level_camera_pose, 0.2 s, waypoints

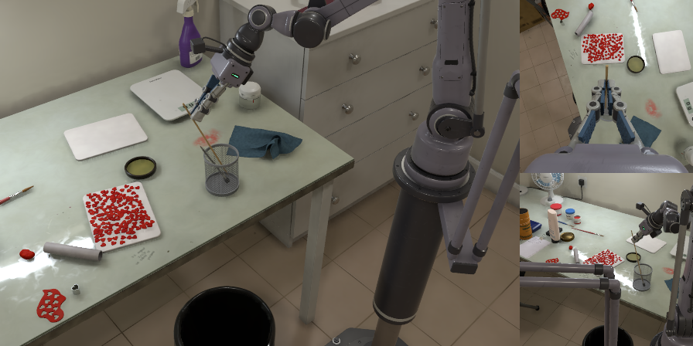R -118 683 978, -56 81 -20, -33 0 94, 3. Camera 917, 1 66 75, 100 -2 0
R471671494444581480467500594003

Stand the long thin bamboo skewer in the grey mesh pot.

R472676495445581481467500594000
